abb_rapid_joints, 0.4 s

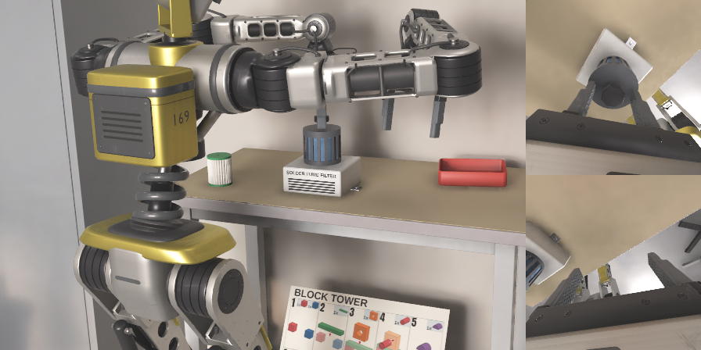R joints 101 74 -89 109 -75 105 -127, 357 -340 1019, -17 5 -99, -26 -97 0, 110. L joints 99 -5 -90 74 -81 91 -162, 413 -105 1007, 0 0 -100, -88 -48 0, 59. Torso joints 403. Base. Camera -1139 -943 1373, 81 52 -27, 53 -85 -4
T_ROB_R: MoveAbsJ [100.8,73.6,-89.5,109.4,-75.3,105.3,-126.9], vmax, fine, tool0;
T_ROB_R: g_MoveTo 110.0;
T_ROB_L: MoveAbsJ [99.5,-5.4,-90.2,74.0,-80.7,91.4,-161.8], vmax, fine, tool0;
T_ROB_L: g_MoveTo 58.5;
Set_torso [402.6];
Set_base [0.0,0.0,0.0];

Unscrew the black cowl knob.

T_ROB_L: MoveAbsJ [99.4,-5.4,-90.3,74.0,-80.8,91.4,-161.8], vmax, fine, tool0;
T_ROB_L: g_MoveTo 20.5;
